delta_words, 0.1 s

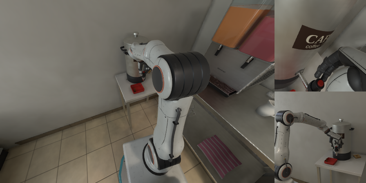R 57 503 686, -2 100 5, 63 -2 78, 36, tips 21 39 177, 33 95 178, 8 96 178, -14 57 86, -31 56 78. Base. Camera 692, 0 74 67, 100 0 0

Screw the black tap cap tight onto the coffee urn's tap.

R right 1 up 1 tipaway 2 ccw 18 close 1t500499500i500499500m500499500r500502504l501500502 B500500500
